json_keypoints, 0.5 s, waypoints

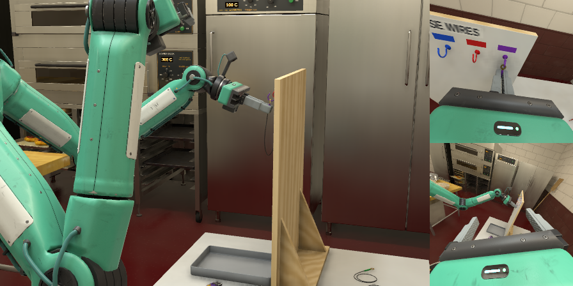R 434 -237 717, 43 89 -14, 84 -34 42, 110. L 799 114 518, 75 -57 -35, -61 -79 -1, 4. Camera 226 -1181 725, 31 93 -21, 95 -31 -1
{"right": {"points": [382.1, -343.6, 734.2, 379.7, -214.7, 689.5, 488.9, -259.2, 744.2]}, "left": {"points": [709.1, 182.5, 560.2, 791.5, 105.0, 518.3, 806.0, 124.0, 518.5]}}

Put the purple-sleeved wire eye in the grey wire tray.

{"right": {"points": [382.1, -343.5, 734.3, 379.7, -214.7, 689.5, 488.9, -259.1, 744.3]}, "left": {"points": [716.9, 177.3, 601.8, 783.5, 111.0, 526.1, 798.8, 131.0, 526.2]}}
